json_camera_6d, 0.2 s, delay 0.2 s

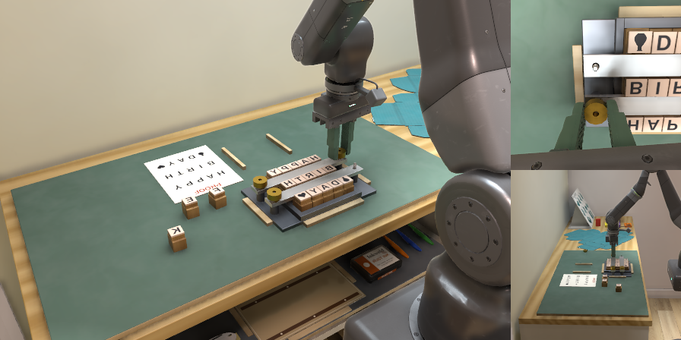R 169 -39 934, 4 85 52, -81 33 -48, 24. Base. Camera 528, -3 -85 -52
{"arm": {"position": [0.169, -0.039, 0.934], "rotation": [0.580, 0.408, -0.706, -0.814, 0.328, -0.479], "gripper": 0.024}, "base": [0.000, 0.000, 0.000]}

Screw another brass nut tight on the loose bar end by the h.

{"arm": {"position": [0.168, -0.039, 0.934], "rotation": [0.579, 0.407, -0.707, -0.815, 0.327, -0.478], "gripper": 0.039}, "base": [0.000, 0.000, 0.000]}
